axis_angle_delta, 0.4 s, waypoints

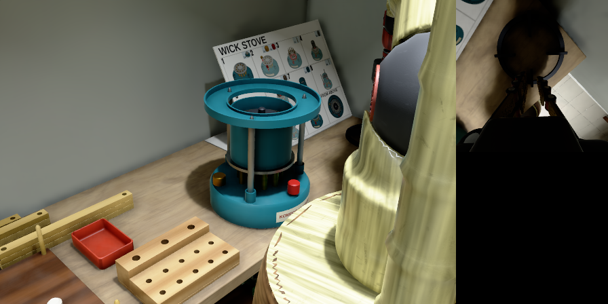R 322 -661 54, 0 0 -100, -77 -64 0, 22. Camera -80 435 564, 57 -68 -46, -77 -64 -1

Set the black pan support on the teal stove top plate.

position: 0.0 0.0 -2.5; rotation: 0.85 0.53 0.05 0.1; gripper: 0.0
